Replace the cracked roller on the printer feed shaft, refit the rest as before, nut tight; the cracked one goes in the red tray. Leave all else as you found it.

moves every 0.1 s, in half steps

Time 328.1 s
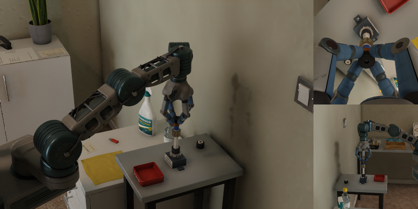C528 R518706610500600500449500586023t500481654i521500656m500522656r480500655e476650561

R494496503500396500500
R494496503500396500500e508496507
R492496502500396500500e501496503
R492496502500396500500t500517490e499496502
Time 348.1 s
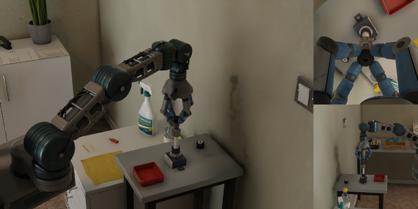C528 R518705610500600500450500587027t500477655i523500656m500522656r477500655e465647562

R498500499500606500500m500498499r503500499e500456496
R498500499500606500500t500502499
R498498499500606500500
R498498499500604500500m500497499
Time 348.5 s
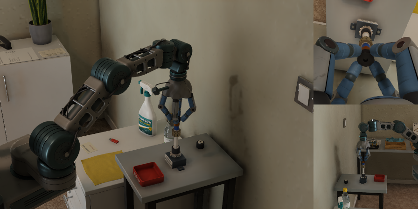C528 R518705610500600500517500599026t500477655i523500656m500522656r478500655e465641562

R498498499500604500500t500501500r503500499
R498498499502606501500
R500500500502606501500t500501500r504500498
R498500499500604500500
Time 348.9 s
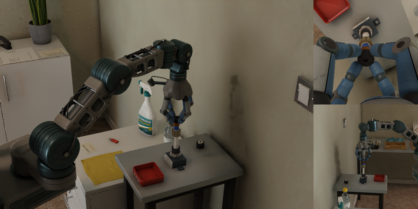C528 R518705610500600500587500550026t500477655i523500656m500523656r478500655e465641561

R498498499500604500500i498500500m500496499
R500498500500606500500
R500500500500606500500m500495498
R500500500500606500500
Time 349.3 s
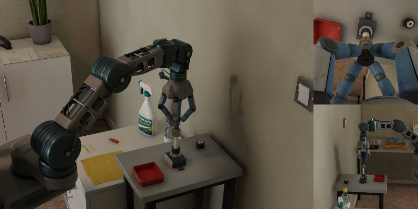C528 R518705610500600500597500475026t500477655i523500656m500522656r478500655e465640562

R498498499500606500500
R498500499500606500500i497500499
R500500500500606500500r504500499
R500498500500606500500
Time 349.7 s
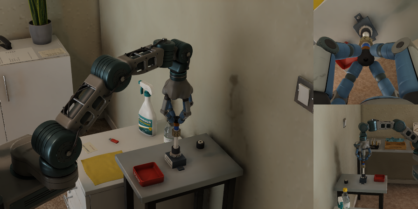C528 R518705610500600500559500419026t500477655i523500656m500522656r478500655e465639562

R500498500500606500500i497500498m500495497
R498500499501606498500r504500498
R498500499501606498500
R500498500500604500500r504500498
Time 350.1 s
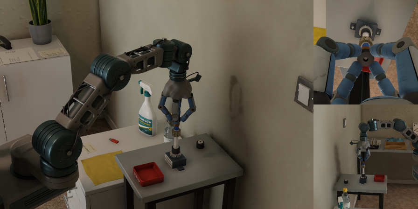C528 R518705610500600500475500403026t500477655i523500656m500522655r478500655e464638561

R500498500500582500500r504500498
R500498500500542500500
hold
Rm500495498
hold
